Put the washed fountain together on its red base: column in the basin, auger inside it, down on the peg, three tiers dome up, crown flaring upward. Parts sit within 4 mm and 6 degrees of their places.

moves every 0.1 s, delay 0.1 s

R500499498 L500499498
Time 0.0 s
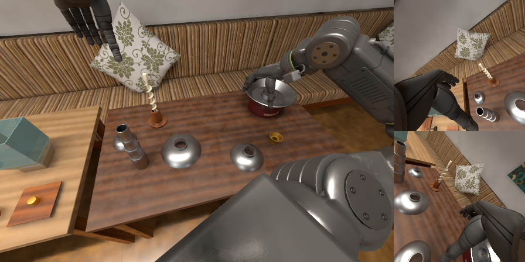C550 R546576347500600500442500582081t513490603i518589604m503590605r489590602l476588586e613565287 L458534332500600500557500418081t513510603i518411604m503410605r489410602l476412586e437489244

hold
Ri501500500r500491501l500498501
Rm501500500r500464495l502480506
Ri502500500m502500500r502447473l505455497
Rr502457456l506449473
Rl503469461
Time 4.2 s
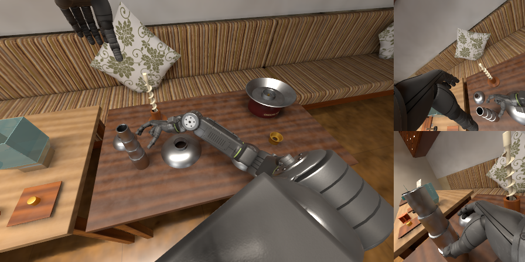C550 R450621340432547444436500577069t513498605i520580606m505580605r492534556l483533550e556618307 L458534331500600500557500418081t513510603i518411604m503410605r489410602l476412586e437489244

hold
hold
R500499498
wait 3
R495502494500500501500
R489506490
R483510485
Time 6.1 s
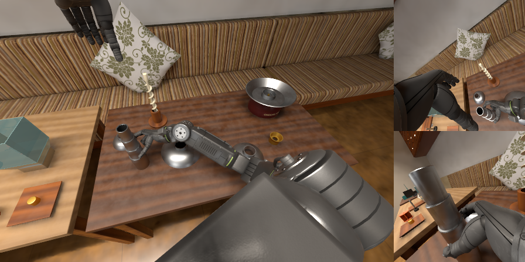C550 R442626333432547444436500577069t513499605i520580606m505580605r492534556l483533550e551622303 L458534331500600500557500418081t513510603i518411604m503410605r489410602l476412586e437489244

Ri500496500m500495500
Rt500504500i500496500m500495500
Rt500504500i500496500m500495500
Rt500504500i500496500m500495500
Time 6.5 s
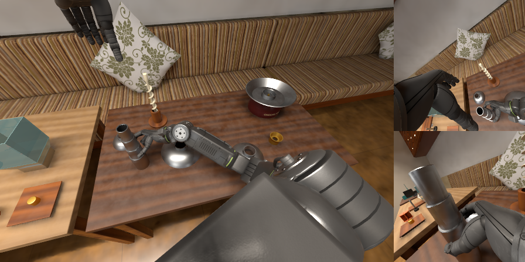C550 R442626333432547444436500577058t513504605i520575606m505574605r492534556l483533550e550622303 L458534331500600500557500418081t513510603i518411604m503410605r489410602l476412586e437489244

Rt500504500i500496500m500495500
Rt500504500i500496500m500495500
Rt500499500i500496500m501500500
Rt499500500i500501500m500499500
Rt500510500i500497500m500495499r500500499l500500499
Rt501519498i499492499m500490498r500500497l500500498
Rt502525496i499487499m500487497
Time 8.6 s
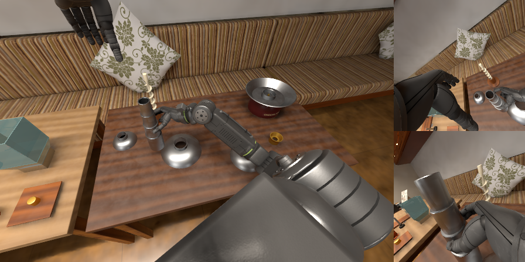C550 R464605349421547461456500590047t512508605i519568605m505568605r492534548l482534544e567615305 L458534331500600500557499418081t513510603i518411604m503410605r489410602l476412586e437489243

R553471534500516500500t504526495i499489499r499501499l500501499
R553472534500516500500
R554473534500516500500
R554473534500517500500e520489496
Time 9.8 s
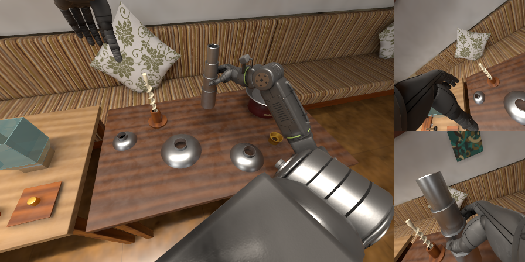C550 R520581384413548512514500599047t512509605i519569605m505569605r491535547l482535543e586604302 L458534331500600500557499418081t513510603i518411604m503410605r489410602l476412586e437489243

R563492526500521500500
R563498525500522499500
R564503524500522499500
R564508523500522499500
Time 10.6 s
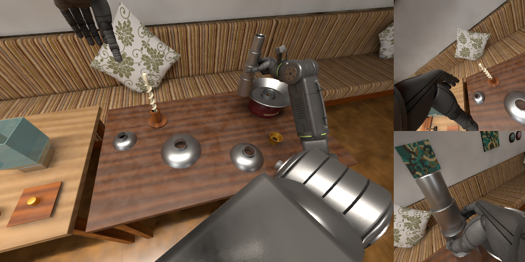C550 R559582401427548549556500583047t513509605i519569605m505569605r491535547l482535543e588605298 L458534331500600500557500418081t513510603i518411604m503410605r489410602l476412586e437489243

R562518523500517499500e502496504
R561517524500515500500e502493508
R559516524500513500500
R552512522500510499500
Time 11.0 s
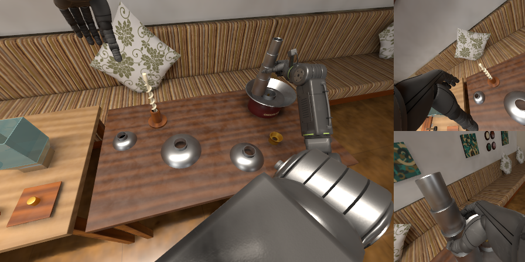C550 R580588410438548562571500571047t511509604i519569605m505569605r491536547l482535543e588604299 L458534331500600500557500418081t513510603i518411604m503410605r489410602l476412586e436489243

R543509518500507499500
R530505512
R520502507
R511500503
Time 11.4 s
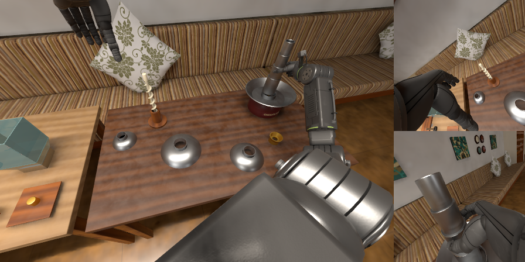C550 R596592417444549567576500565047t511509604i519569605m505569605r491536547l482535543e589600303 L458534331500600500557500418081t513510603i518411604m503410605r489410602l476412586e436489243

R505499501
hold
hold
hold
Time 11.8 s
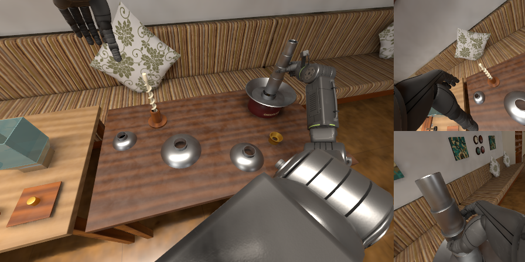C550 R598593418444549567577500564047t511509604i519569605m505569605r491536547l482535543e590599304 L458534331500600500557500418081t513510603i518411604m503410605r489410602l476412586e436489243

hold
hold
R499497497
hold
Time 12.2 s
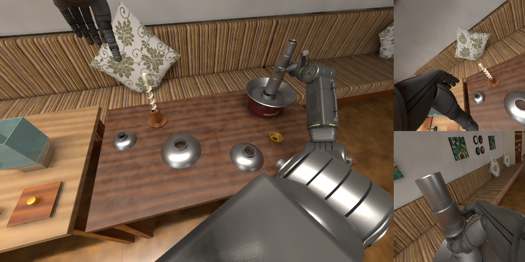C550 R598593418444549567577500564047t511509604i519569605m505569605r491536547l482535543e590599304 L458534331500600500557500418081t513510603i518411604m503410605r489410602l476412586e436489243

hold
hold
R498502498
R497507499499500500500
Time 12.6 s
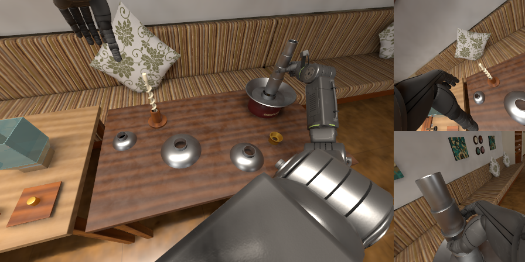C550 R598593418444549567577500564047t511509604i519569605m505569605r491536547l482535543e590599304 L458534331500600500557500418081t513510603i518411604m503410605r489410602l476412586e436489243

R498511499t505525496i500488499
R499511499
R499507498
hold
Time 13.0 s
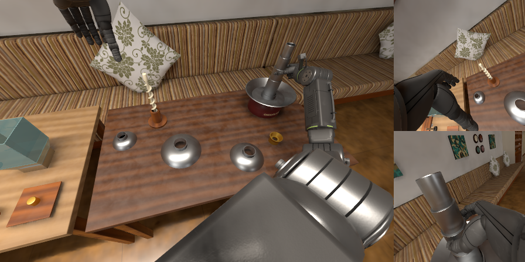C550 R598597418444549567577501564047t512509605i520569605m505569605r491536547l482535543e589600304 L458534331500600500557500418081t513510603i518411604m503410605r489410602l476412586e436489243

hold
hold
R501502498
R501506498501500500500
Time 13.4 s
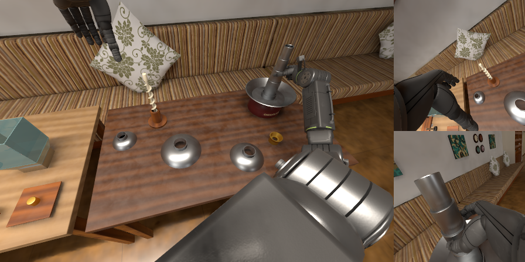C550 R598598418444550567577500564047t512508605i520569605m505569605r491536547l482535543e588601303 L458534331500600500557500418081t513510603i518411604m503410605r489410602l476412586e436489243

R501508498
R500506498
R500503498
hold
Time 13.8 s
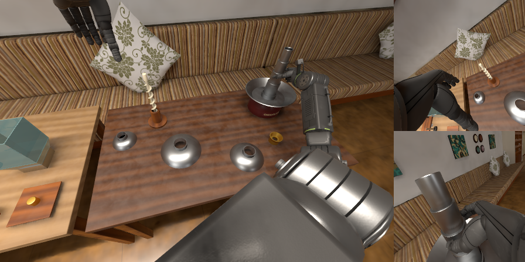C550 R598600418444549567577500564047t512508605i520569606m505569605r491536547l482535543e588601303 L458534331500600500557500418081t513510603i518411604m503410605r489410602l476412586e436489243

hold
Rt502520497i499491499m500490498
Rt501507500i500497500m500497500
Rt500499500i500501500m500501500
Rt500499500m500501500
Rt500499500i500502500m500502500
R500498498t501499500i500503500m500502500
Rt501495500i500506500m500505500r500499501l500500501
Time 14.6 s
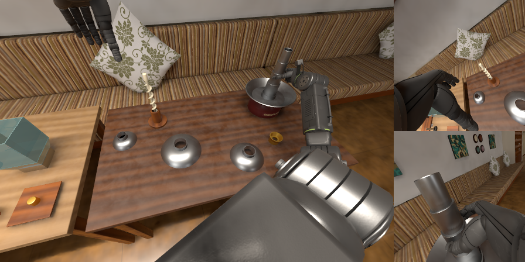C550 R598601418444549567577500564052t512505605i520570606m505571606r491536547l482535543e588602303 L458534331500600500557500418081t513510603i518411604m503410605r489410602l476412586e437489243

Rt501491500i500510500m500510500r500499504l501498502
Rt500493500r500499503l500499503
Ri500504500r500499506l501498503
R501497496l500500505
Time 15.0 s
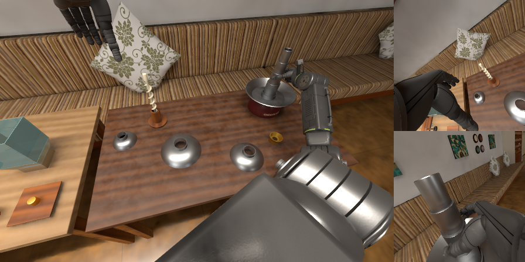C550 R598600418444549567577500564070t513497605i520580606m505580606r491535550l482533545e588602303 L458534331500600500557500418081t513510603i518411604m503410605r489410602l476412586e437489243

R506492490t500501500
R513486482r500500502
R522479472
R524475465e515498479
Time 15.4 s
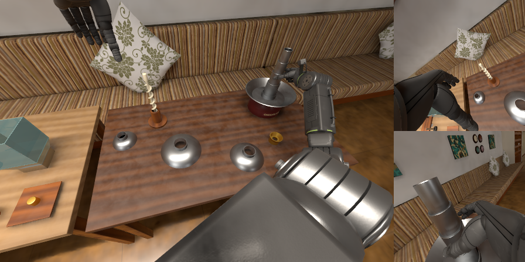C550 R600599416444549567577500564070t513498605i520580606m505581606r491534555l482533549e589602301 L458534331500600499557499418081t513510603i518411604m503410605r489410602l476412586e437489243

R516475462501497500500
R500478462501493500500
R477483463501487501500
R458488466501483501500 L499500499
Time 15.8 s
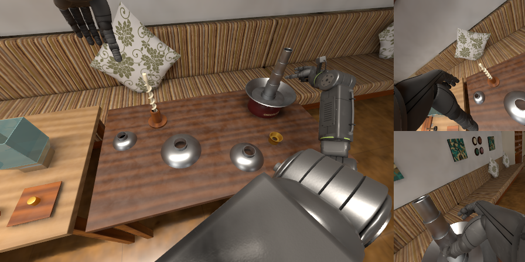C550 R605591403442548565574500567070t513498605i520580606m505581606r492534555l482533550e593603292 L458534331500600500557500418081t513510603i518411604m503410605r489410602l476412586e436489244

R445491469502480502500
R437493474502479502500
R433494478502478502500
R431494483501477502500e497504499
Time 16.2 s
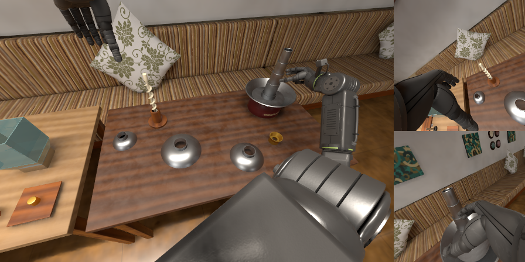C550 R586588393428546552559499581070t513498605i520580606m505581606r492534555l482533550e591607287 L458534332500600499557499418081t513510603i518411604m503410605r489410602l476412586e436489244

R431492488501476503500e498499506
R430490493501475503500
R430488499501474503500
R430486504501475503500
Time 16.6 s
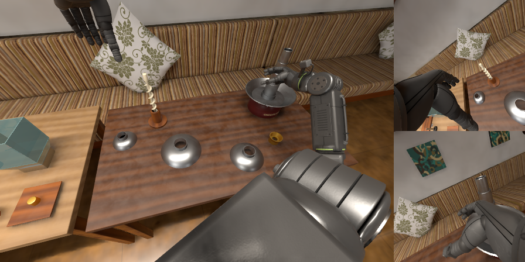C550 R563585389416544532535500594070t513498605i520580606m505581606r492534555l482533550e591607290 L458534332500600500557500418081t513510603i518411604m503410605r489410602l476412586e437489244

R431486509500476503500
R431486513500477503500
R431487515500478503500
R430489515501479503500
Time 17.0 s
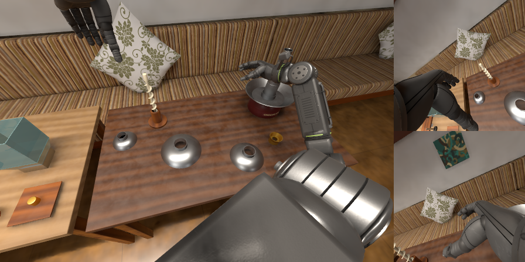C550 R540581392409541507508500600070t513498605i520580606m505581606r492534555l482533550e588601303 L458534332500600500557500418081t513510603i518411604m503410605r489410602l476412586e437489244

R430492515500480503500
R430494515500482502500
R430495515500483502500
R430497514500484502500
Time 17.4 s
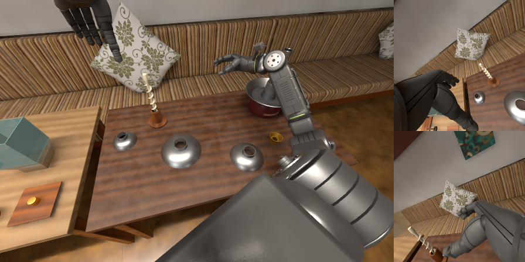C550 R516579397409538486485501599070t513498605i520580606m505581606r492534555l482533550e579596318 L458534331500600500557500418081t513510603i518411604m503410605r489410602l476412586e437489243

R429499512500484502500
R428500511500485502500
R427501509500486502500
R426502506500486501500
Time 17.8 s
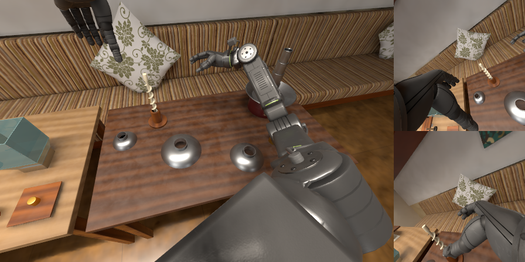C550 R494579401412536469467501594070t513498605i520580606m505581606r492534555l482533550e561593329 L458534331500600500557500418081t513510603i518411604m503410605r489410602l476412586e437489243

R426504503501487501500
R430505499501489501500
R441506496500492500500
R454506493500495500500
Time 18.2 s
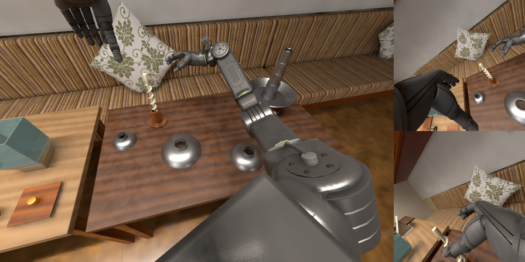C550 R473581403416534457454500589070t513498605i520580606m505581606r492534555l482533550e546590334 L458534331500600500557500418081t513510603i518411604m503410605r489410602l476412586e437489243

R469505493
R482504493
R491501496
R496500497
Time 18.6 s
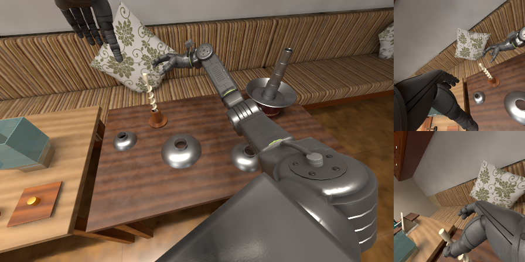C550 R461583401419534453450500587070t513498605i520580606m505581606r492534555l482533550e538589335 L459534331500600500557500418081t513510603i518411604m503410605r489410602l476412586e437489243

hold
hold
R500499498
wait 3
R501499498
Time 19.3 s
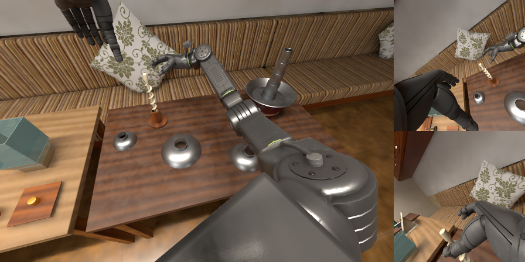C550 R460583401418534453450500587070t513498605i520580606m505581606r492534555l482533550e537589335 L458534331500600500557500418081t513510603i518411604m503410605r489410602l476412586e437489243

hold
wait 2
R493502495500499500500t500501500m500499500
R486505491t500507500i500494500m500493500
R479509487t500511500i500490500m500489500
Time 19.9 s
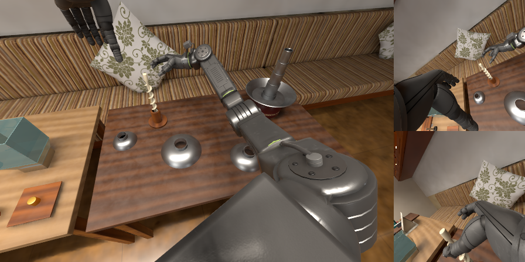C550 R460583401419534453450500587069t513499605i520580606m505581606r492534555l482533550e537589335 L458534331500600500557500418081t513510603i518411604m503410605r489410602l476412586e437489243

R476510484t500511500i500490500m500488500
R478509485t500510500i500490500m500493500
R483506488t500503500i500496500m500495500
R490503492t500503500i500496500m500496500
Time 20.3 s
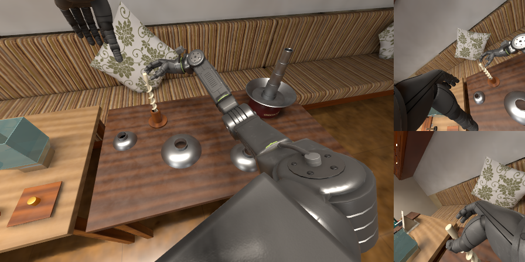C550 R452587396419534452449500586045t513511605i520569606m505568606r492534555l482533550e534592333 L458534331500600500557500418081t513510603i518411604m503410605r489410602l476412586e437489243

Ri500499499m500497499
Rt500509499i500495499m500495499r500500499l501500499
Rt500501500i500499500m501499500r500500501l501499500
Rm501501500r500500501
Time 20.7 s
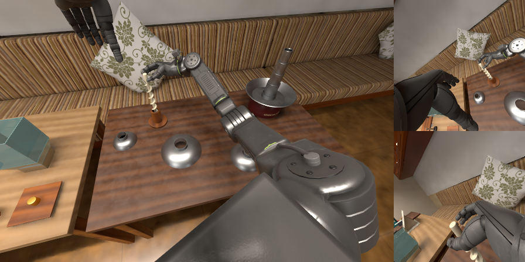C550 R450588395419534452449500586037t513515605i520565605m505564605r492534555l482533549e534593333 L458534331500600500557500418081t513510603i518411604m503410605r489410602l476412586e437489243

Rm500502500l500500501
Rt501511500i499496501m497496501
Rt501514500i499491499m498492498
Rt501514499m499492498
Rt502514497i500491498m500492497r500500499
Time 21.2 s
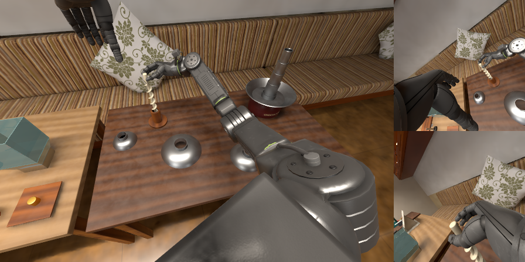C550 R450588395419534452449500586025t514523605i519560606m503560605r492534556l482533550e534593333 L458534331500600500557500418081t513510603i518411604m503410605r489410602l476412586e437489243

Rt502515497i499491498m500492497
Rt502515496i499492498m500492497
Rt501516495i499492498m500492497
Rt500517494m500492496
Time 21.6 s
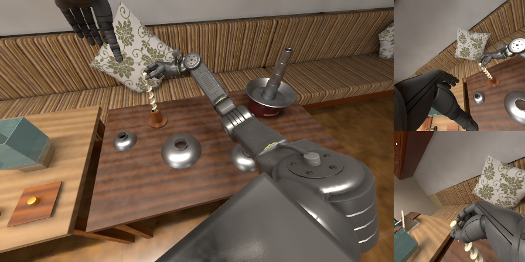C550 R450588395419534452449500586012t515530605i519555605m503554603r492534555l482533550e534593333 L458534331500600500557500418081t513510603i518411604m503410605r489410602l476412586e437489243

hold
hold
R500497499t500518494 L500497498
R500490499e499489501 L500490498e500493501
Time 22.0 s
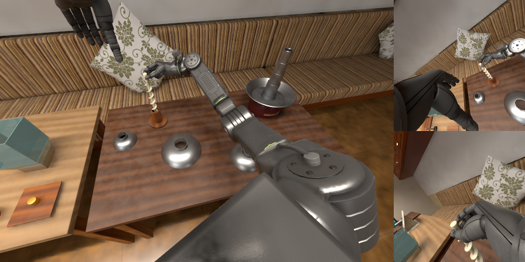C550 R450588395419534452449500586011t514530605i518554605m502553602r492534555l482533550e534593333 L458534331500600500557500418081t513510603i518411604m503410605r489410602l476412586e437489243

R500481498e499480501 L500481498e500484501
R500472498e499473501 L500473498e500476502
R500467497e498470501 L500469498e500474502
R500467498e498469502 L499468498e500474502
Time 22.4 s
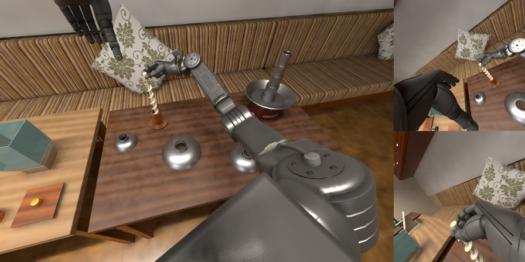C551 R450584391419534452449500586011t514530605i518555605m502554602r492534555l482533550e534588329 L459530327500600500557500418081t513510603i518411604m503410605r489410602l476412586e438484239

R499472498e498471501 L499473498e499474502
R499481498e498477500 L499481498e499478502
R500490498
hold
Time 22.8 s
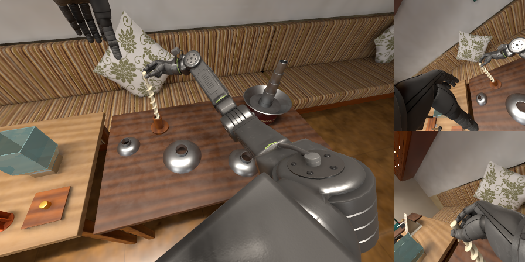C551 R448584393419534452449500586011t514530605i518555605m502554602r492534555l482533550e532590331 L457531329500600500558500418081t513510603i518411604m503410605r489410602l476412586e436486241

hold
hold
R500491498
R500484498 L500499498
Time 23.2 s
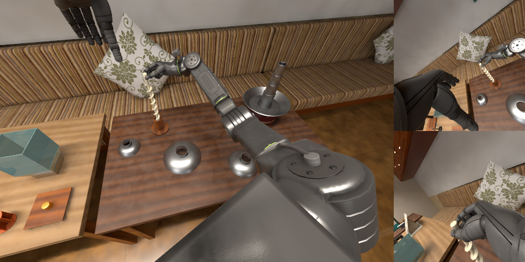C550 R449583393419534451448500586011t514530605i518555605m502554602r492534555l482533550e533588332 L458529329500600500558499419081t513510603i518411604m503410605r489410602l476412586e438484241

R503475498
R509469499500502500500
R525466499501505500500
R541466500501509500500
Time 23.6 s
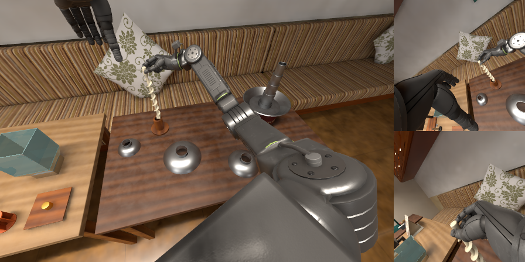C550 R450575393419534453450500586011t514531605i518555605m502553602r492534555l482533550e534586333 L458529329500600500558500419081t513510603i518411604m503410605r489410602l476412586e438484241

R555469500500512500500
R562471501500514500500
R565474500500515500500
R566476501500515500500
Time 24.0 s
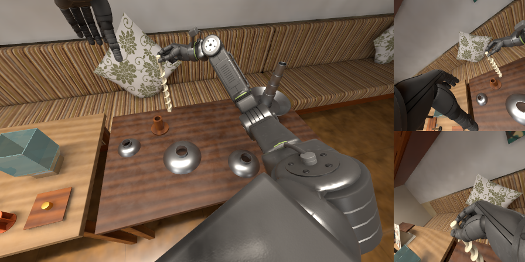C550 R468565394413534465462500593011t514531605i518555605m502553602r492534555l482533550e548587332 L458529329500600500558500419081t513510603i518411604m503410605r489410602l476412586e438484241

R567477501500516500500
R567477502500516500500
R567477502500516500500
R567477502500517499500
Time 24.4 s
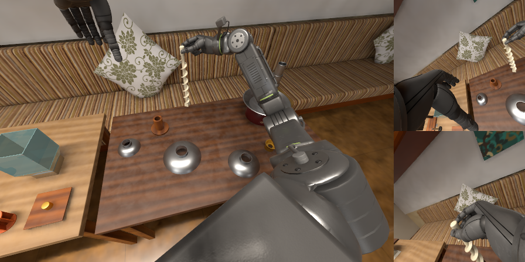C550 R493557396407534484483500599011t514531605i518555605m502553602r492534555l482533550e570586327 L458529329500600500558499419081t513510603i518411604m503410605r489410602l476412586e437484241

R566476503500517499500
R565474504500518499500
R564472505500519500500
R564470505501520500500
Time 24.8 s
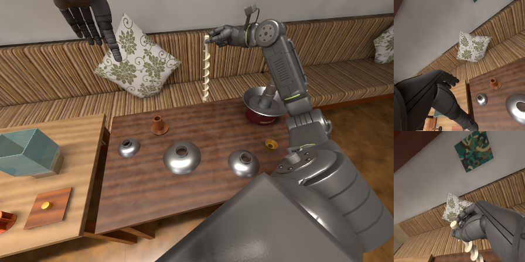C550 R512550398406535501501500600011t514531605i518555605m502553602r492534555l482533550e580583322 L457529329500600500558499419081t513510603i518411604m503410605r489410602l476412586e437484241

R563468506501520500500
R562467507500521500500
R560466509500522500500
R559464510500523500500
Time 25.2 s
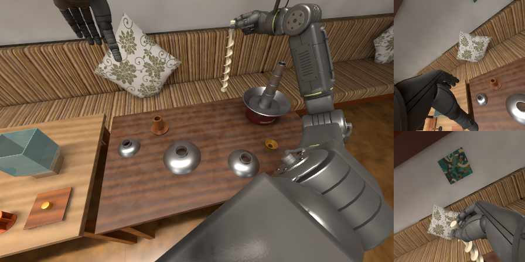C550 R533540402409535523524500597011t514531605i518555605m502553602r492534555l482533550e587579318 L457529329500600500558499419081t513510603i518411604m503410605r489410602l476412586e437484241

R559463511500524499500
R558463512500525500500
R558464512500525500500
R559466513500525500500
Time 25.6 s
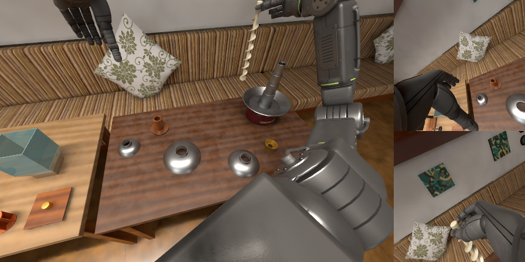C550 R555526407420535549552500585011t514531605i518555605m502553602r492534555l482533550e592569318 L457529329500600500558500419081t513510603i518411604m503410605r489410602l476412586e437484241

R560468514500524500500
R562471514500522500500
R563476514500520500500
R563482513500517499500
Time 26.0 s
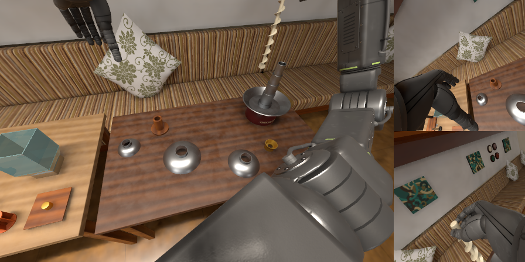C550 R573518412433536565570500572011t514531605i518555605m502553602r492534555l482533550e595561318 L457529329500600500558500419081t513510603i518411604m503410605r489410602l476412586e437484241

R557488511500512499500
R548494508500508500500
R535498505
R524500503500503500500
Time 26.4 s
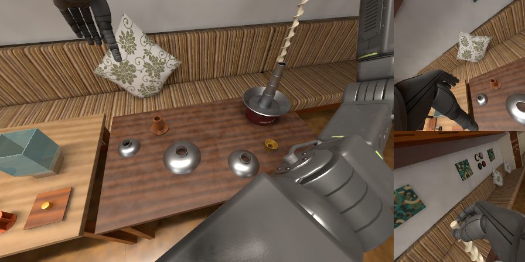C550 R591514417442536573578500562011t514531605i518555605m502553602r492534555l482533550e597553316 L457529329500600500558500419081t513510603i518411604m503410605r489410602l476412586e437484241

hold
hold
hold
hold
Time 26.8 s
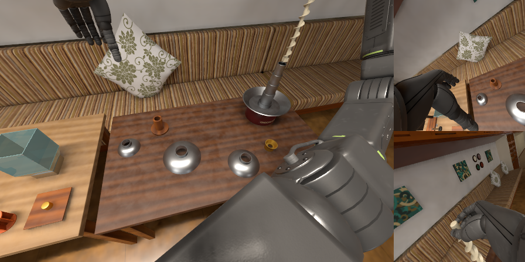C550 R596514418443536574579500561011t514531605i518555605m502553602r492534555l482533550e597552316 L457529329500600500558500419081t513510603i518411604m503410605r489410602l476412586e437484241

R501499498501499500500
R501500497501497500500
R500500497502496500500
R500501497502496500500
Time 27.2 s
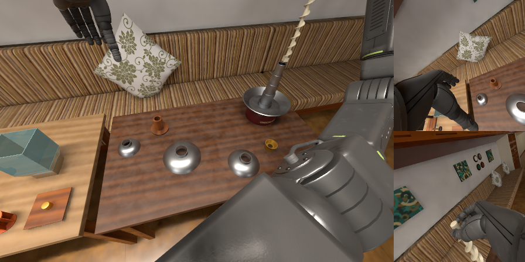C550 R596514417442535573578499563011t514531605i518555605m502553602r492534555l482533550e597552316 L457529329500600500558500419081t513510603i518411604m503410605r489410602l476412586e437484241

R500501497502495500500
R500502497502495500500
R500502497502495500500
R500504497502496500500
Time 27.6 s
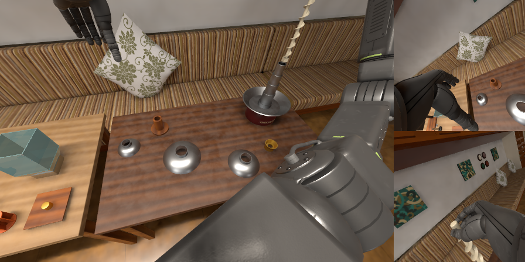C550 R596515417438534571575498566011t514531605i518555605m502553602r492534555l482533550e597554317 L457529329500600500558500419081t513510603i518411604m503410605r489410602l476412586e437484241

R500506498502497500500
R500509498501498500500
R500510498
R499510498500499500500
